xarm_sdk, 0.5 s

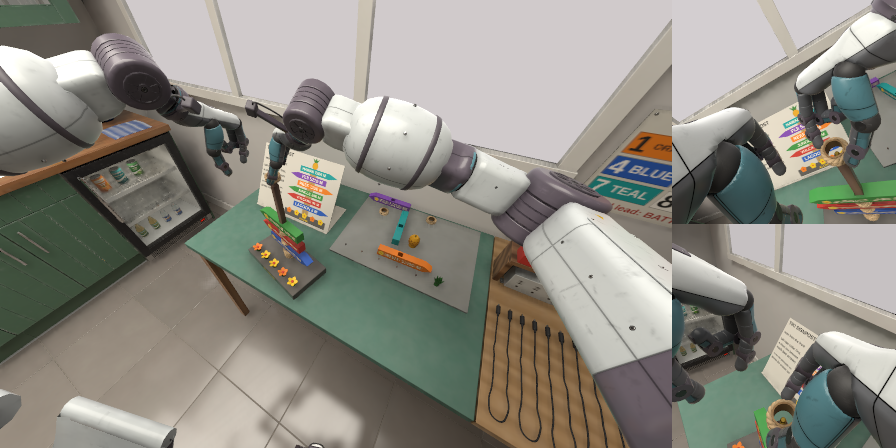R 619 307 406, -16 42 -89, 95 32 -2, 23, tips 22 28 153, 22 86 155, 9 56 79. L 594 395 439, 1 -1 -100, -99 14 -1, 26, tips 22 -26 153, 22 -90 155, 9 -54 92. Base. Head 12 46. Camera 134 20 750, 68 15 -71, 22 -98 0
right.set_servo_cartesian([618.7, 306.7, 406.5, -178.6, -26.5, 108.0])
right.set_gripper_position(164)
right.move_thumb(21.5, 27.6, 153.2)
right.move_index(22.4, 86.5, 154.6)
right.move_middle(8.9, 55.6, 78.7)
left.set_servo_cartesian([594.4, 395.3, 439.3, -179.7, -0.3, -97.9])
left.set_gripper_position(183)
left.move_thumb(22.0, -26.3, 153.2)
left.move_index(21.9, -90.2, 154.8)
left.move_middle(8.8, -54.5, 92.4)
base.move(0.0, 0.0, 0.0)
head.move(12.5, 45.6)

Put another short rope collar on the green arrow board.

right.set_servo_cartesian([618.5, 306.0, 339.2, -178.9, -26.7, 108.0])
right.set_gripper_position(54)
right.move_thumb(24.5, 41.6, 150.2)
right.move_index(24.2, 73.3, 151.9)
right.move_middle(9.0, 54.8, 79.2)
left.set_servo_cartesian([594.6, 393.5, 440.4, -179.6, -0.3, -97.9])
left.set_gripper_position(182)
left.move_thumb(22.6, -26.2, 153.1)
left.move_index(22.2, -89.6, 154.8)
left.move_middle(8.7, -53.9, 91.7)
head.move(12.4, 45.6)
